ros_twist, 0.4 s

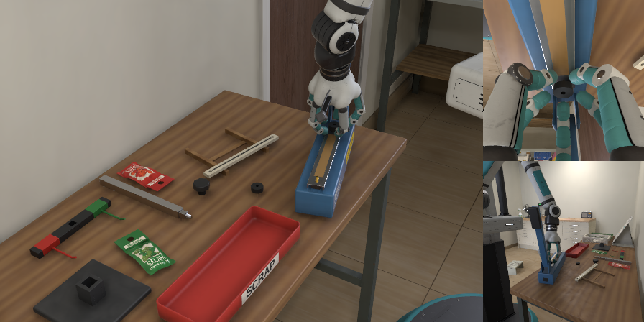R 411 225 95, 17 -25 -95, 88 -39 27, 36, tips 0 -26 147, 25 -8 147, 15 21 147, -16 21 147, -25 -8 147. Base. Camera -346 1079 731, 66 -52 -54, -63 -78 -3

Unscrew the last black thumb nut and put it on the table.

twist: {linear: {x: 0.003, y: -0.007, z: -0.012}, angular: {x: 0.28, y: -0.44, z: -1.63}}
gripper: {position: 0.025}
thumb: {thumb_x: 0.000, thumb_y: 0.018, thumb_z: 0.000}
index: {index_x: -0.018, index_y: 0.005, index_z: 0.000}
middle: {middle_x: -0.007, middle_y: -0.011, middle_z: -0.001}
ring: {ring_x: 0.007, ring_y: -0.011, ring_z: -0.002}
little: {little_x: 0.014, little_y: 0.004, little_z: 0.000}
cmd_vel: {linear: {x: 0.000, y: 0.000}, angular: {z: 0.000}}
